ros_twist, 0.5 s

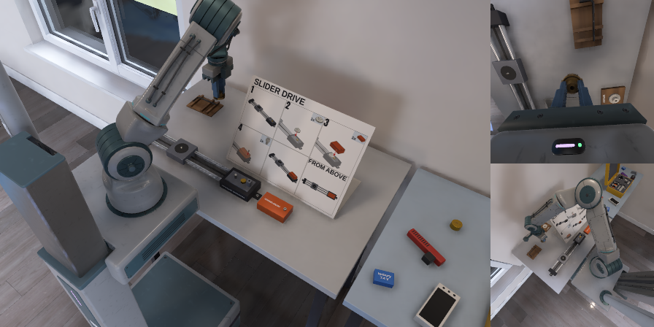R 548 93 152, -1 0 -100, 100 -2 -1, 21. Base. Camera -325 -625 960, 57 39 -72, 57 -82 0

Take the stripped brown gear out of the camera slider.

twist: {linear: {x: 0.144, y: -0.023, z: -0.169}, angular: {x: 0.00, y: 0.00, z: 0.00}}
gripper: {position: 0.000}
cmd_vel: {linear: {x: 0.000, y: 0.000}, angular: {z: 0.000}}
